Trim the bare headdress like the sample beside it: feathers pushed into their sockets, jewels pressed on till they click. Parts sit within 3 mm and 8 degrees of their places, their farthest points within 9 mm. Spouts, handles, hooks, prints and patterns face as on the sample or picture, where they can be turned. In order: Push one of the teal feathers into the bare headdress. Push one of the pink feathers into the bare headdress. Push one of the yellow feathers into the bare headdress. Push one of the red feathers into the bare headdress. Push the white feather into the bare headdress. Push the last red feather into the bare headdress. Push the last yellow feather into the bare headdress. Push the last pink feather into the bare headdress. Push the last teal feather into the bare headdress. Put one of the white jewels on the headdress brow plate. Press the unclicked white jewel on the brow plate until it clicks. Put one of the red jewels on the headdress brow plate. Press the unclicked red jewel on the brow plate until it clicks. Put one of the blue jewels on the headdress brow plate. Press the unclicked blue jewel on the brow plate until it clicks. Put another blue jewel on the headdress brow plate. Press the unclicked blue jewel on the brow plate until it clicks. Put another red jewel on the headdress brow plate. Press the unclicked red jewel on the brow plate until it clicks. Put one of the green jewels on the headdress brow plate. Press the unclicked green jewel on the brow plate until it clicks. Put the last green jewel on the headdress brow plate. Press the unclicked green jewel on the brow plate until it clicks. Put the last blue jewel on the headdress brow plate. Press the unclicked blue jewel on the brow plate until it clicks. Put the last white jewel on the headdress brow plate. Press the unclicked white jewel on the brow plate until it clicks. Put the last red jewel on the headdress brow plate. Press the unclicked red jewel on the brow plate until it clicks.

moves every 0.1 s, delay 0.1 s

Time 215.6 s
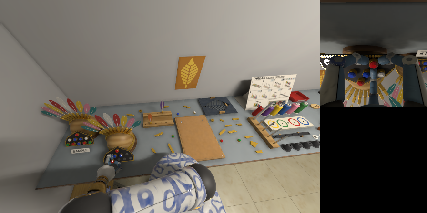C548 R428677299492561578411461521024t500480632i518509632m483510632e468565242

hold
R500499499
R501496496t500499500i500501500
R501494493t500499501m499501501
R501494492i501501501
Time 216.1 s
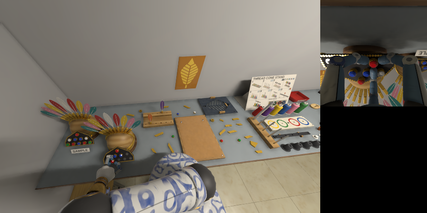C548 R428677297491561578411461521024t500480632i518510632m483510632e469565242

R501495494
hold
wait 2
Rt500505500i496498500m504497500
hold
Rt500505500i495498500m504497500
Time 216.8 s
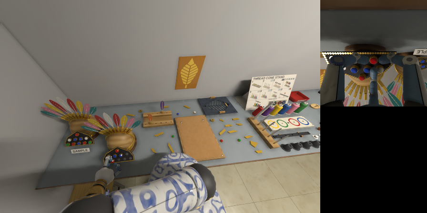C548 R428675295492561578411461521025t500480633i518510633m483510633e470563241

Rt500504500i495497500m504498500
Rt500499500i499500500m501500500
Rt500506495i490494493m510494493
R500500500t500502500i498499500m502499500
Rt500506497i492495495m507496495
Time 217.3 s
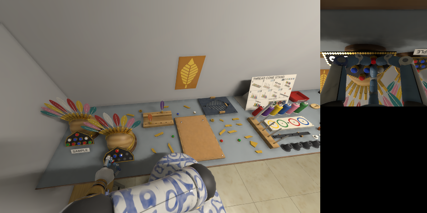C548 R428675295492561578411461521011t500486632i511507632m489506631e470563241

Rt500512493i485491488m514492488
Rt500499502i503501503m497502503
Ri505503504
R500500501m496503504
R500502502
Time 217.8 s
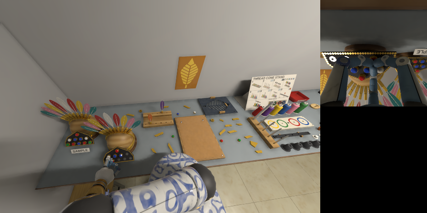C548 R428675295492561578411461521004t500489632i508504631m491505631e470564241

R500503504
R500504506
R499507509
R499509511i500501501
R499510514t500499501m500500503
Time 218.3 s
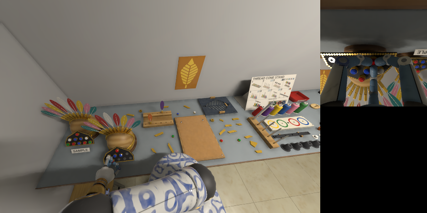C548 R428676297491561579411460521009t500488632i511506632m489506631e469564242

R499511514t500502500i497498499m503498500
Rt500502500
R499508510
R499503504
R500501502
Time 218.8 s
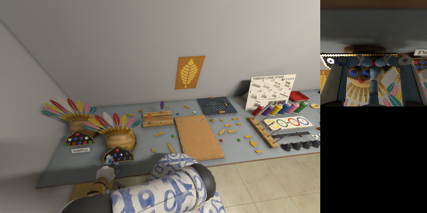C548 R427676298491561579411460521009t500488630i511507630m488507629e468565242

hold
R500502504m503498500
R500502504
hold
R500501502t500501499i498499499m502499499
R501498498t500500499i499500500m501500500
R505492496498501500500t500499500i501501500m499501500
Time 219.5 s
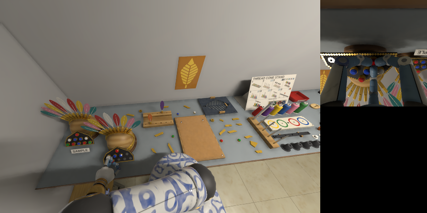C548 R428676296492561579411461521008t500488631i510506631m489506630e469564241

R513485496495501500500t500495501i504502501m496502501
R523481503491502500500t500489502i510505501m490505502
R532480515487502500500t500490501i509505501
R538481524484503499500i507504501
R541481528483504499500m497502501
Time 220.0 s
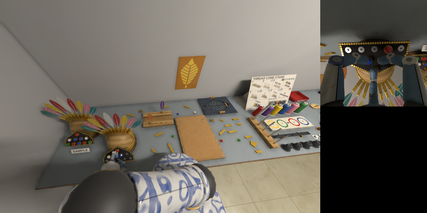C548 R440667299493573568411465530027t500478632i518510632m481511632e479551249

R543482529483504499500
R543485529483503499500
R543487529482503499500
R544490529482504499500
R544492528482504499500
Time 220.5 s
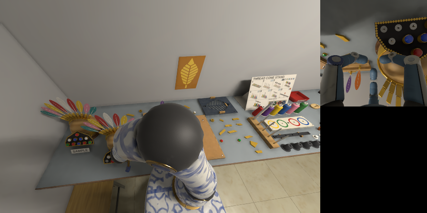C548 R463659313497592540414478545031t500477632i520512633m479512633e504534269

R543492527483503498500
R544492526485502499500
R546494525487502499500
R548495524489502499500
R548496523491501499500
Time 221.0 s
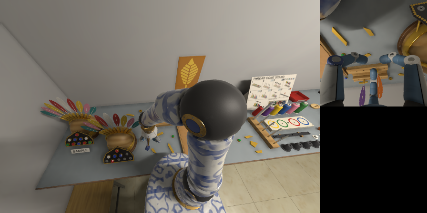C548 R488656327499599512416493554031t500477632i520512633m479512633e520531278

R550496522493501499500
R550497521494501499500
R550498519
R552499517499500499500
R552500515
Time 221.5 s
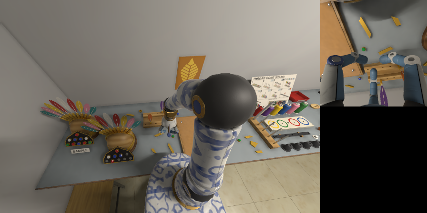C548 R515654338499600501417499556031t500477632i520512633m479512633e527531283

R552500514
R553501512500500498500
R553502510
R553503508
R553503507
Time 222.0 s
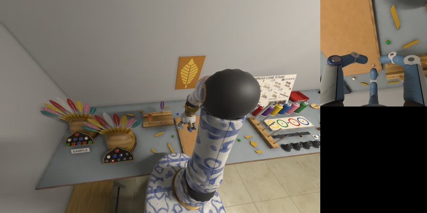C548 R545654345499600500417499556031t500477632i520512633m479512633e533532289

R553504505
R554505502
R553506501e514508518
R553506500
R552507498
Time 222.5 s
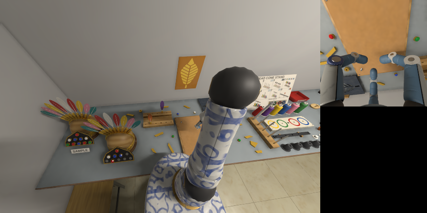C548 R574657347499600500417499556031t500477632i520512633m479512633e541536298

R553508496
R552508495
R552509494500500499500
R552511493
R551512493500500499500
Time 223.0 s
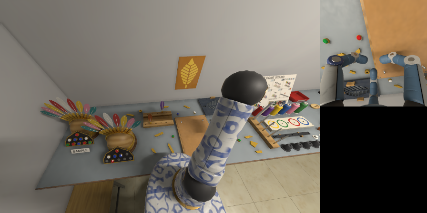C548 R603662344499600500417499556031t500477632i520512633m479512633e555543306

R550513492
R550516491
R549518491500500499500
R548520491e531527507
R544521491
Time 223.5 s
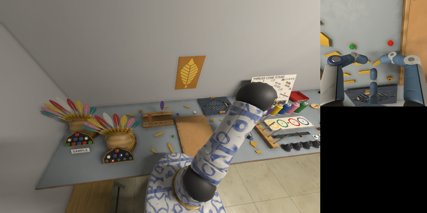C548 R631671339499600500417499556031t500477632i520512633m479512633e574554311

R538521492
R528518494
R515513498
R505508500
R501503500500500499500
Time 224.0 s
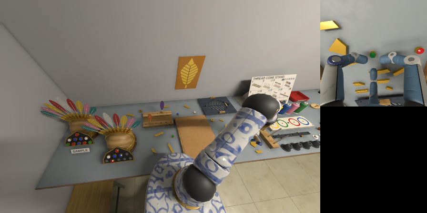C548 R647680336499600500417499556031t500477632i520512633m479512633e587567312

hold
hold
hold
R500505499
R501510499
R501516500
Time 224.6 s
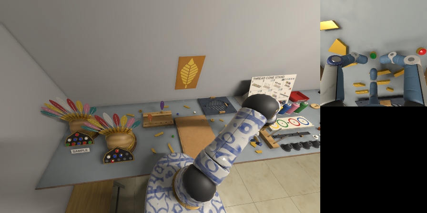C548 R647681336500600500417500556031t500477632i520512633m479512633e588568312

R500519500
R500516500
R500512500
R500508500
R500504500
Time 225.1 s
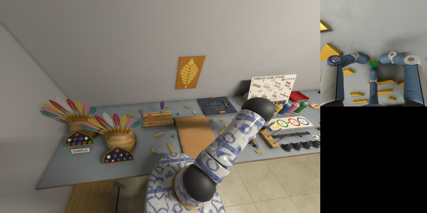C548 R647690336500600500417500556031t500477632i520512633m479512633e590573313

hold
hold
R500501500t500506501i496498501m504498501
R500500500
hold
Rt500504500i496498500m504497500
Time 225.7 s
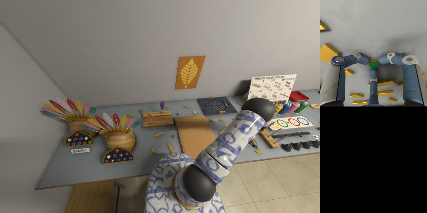C548 R647690336500600500417500556023t500482633i518510633m483510633e591573313

Ri496498500m504497500
Rt500503500i496498500m504497500
Rt500500499i499499499m501499499
Rt500502498i496498497m505497497
Rt500505496i492496494m508496494
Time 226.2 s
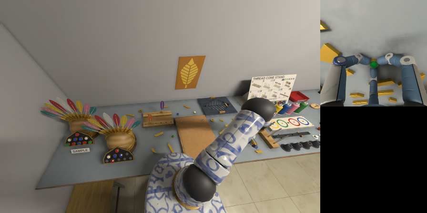C548 R647690336500600500417500556018t500483633i515508633m485509633e590573313

Rt500506496i492495494m509495494e503499495
R500500499e508497489
Ri493496496e510497485
R501499500e509497486
R500497500e505497490
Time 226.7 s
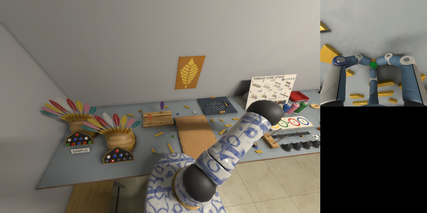C548 R647691336500600500417500556016t500484632i514507631m486508631e593572309

R499493501e500495495
R496486502
R489481505
R478480511
R468481517
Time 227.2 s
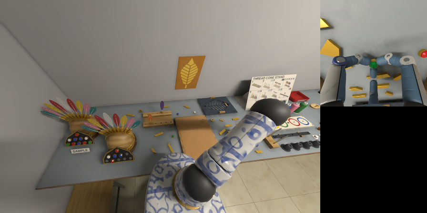C548 R644684338500600500417500556016t500484632i514507631m486508631e592568307

R459484521
R454486522
R452487523
R451488519
R451489513
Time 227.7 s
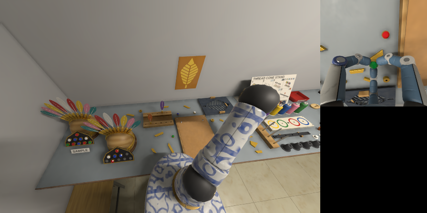C548 R620676349501600500417501556016t500484632i514507631m486508631e577557310

R449490508
R447491504
R447492501
R448492499500500501500
R447492497
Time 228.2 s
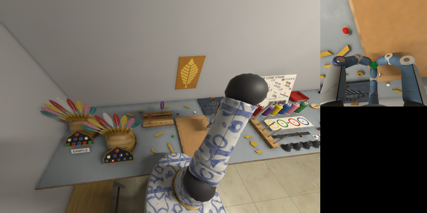C548 R591670352501600500417501556016t500484632i514507631m486508631e561547309

R446493494m507495495
R447494492
R447494491
R447494489
R447495487
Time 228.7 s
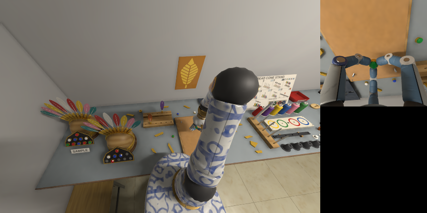C548 R561667348501600500417501556016t500484632i514507631m486508631e545539303

R449496487
R449496486500500501500
R448496484
R448496483
R450497482
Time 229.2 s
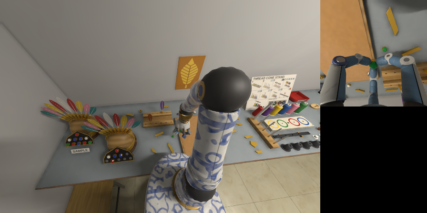C548 R533664339501600500417501556016t500484632i514507631m486508631e533534294

R450498481
R449498480
R448498480501499502500
R450499479502499502500
R450499479504499501500
